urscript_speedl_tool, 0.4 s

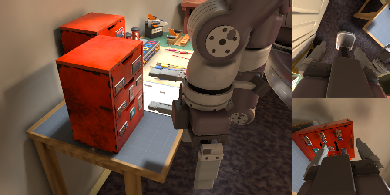R 19 344 545, -93 -1 36, 1 -100 0, 94. L 86 320 288, 0 100 0, -6 0 100, 94. Base. Camera 591, 0 56 83, 100 1 0

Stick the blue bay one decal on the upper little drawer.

halt
